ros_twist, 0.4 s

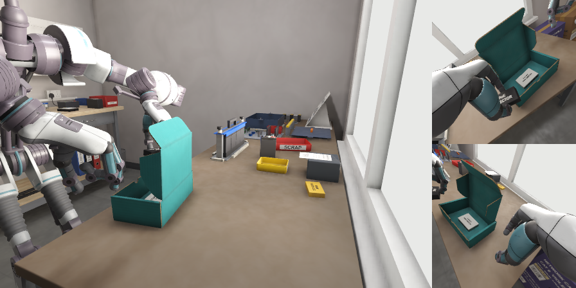R 682 -138 154, -17 20 -97, 75 66 0, 31, tips 21 23 154, 22 93 155, 8 54 93. L 544 176 134, -4 -12 -99, -100 4 3, 21, tips 21 -29 153, 23 -85 154, 9 -56 78. Base. Camera 1136 -409 364, -50 83 -26, 86 52 0

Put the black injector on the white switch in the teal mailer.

right_twist: {linear: {x: 0.000, y: -0.001, z: 0.000}, angular: {x: 0.00, y: 0.00, z: 0.00}}
right_gripper: {position: 0.031}
right_thumb: {thumb_x: 0.000, thumb_y: 0.000, thumb_z: 0.000}
right_index: {index_x: 0.000, index_y: 0.000, index_z: 0.000}
right_middle: {middle_x: 0.000, middle_y: 0.000, middle_z: 0.000}
left_twist: {linear: {x: 0.096, y: -0.180, z: -0.023}, angular: {x: 0.20, y: -0.01, z: 0.50}}
left_gripper: {position: 0.005}
left_thumb: {thumb_x: 0.000, thumb_y: 0.000, thumb_z: 0.000}
left_index: {index_x: 0.000, index_y: 0.000, index_z: 0.000}
left_middle: {middle_x: 0.000, middle_y: 0.000, middle_z: 0.000}
cmd_vel: {linear: {x: 0.000, y: 0.000}, angular: {z: 0.000}}
